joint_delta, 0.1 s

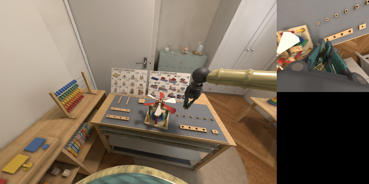R joints 121 45 60 114 107 76 -88, 669 -177 232, 0 0 -100, -51 -86 0, 9. Torso joints 589. Base. Camera 134 24 701, 76 22 -61, 28 -96 0

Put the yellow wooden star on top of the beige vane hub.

R498453530483525510430491 B500500500
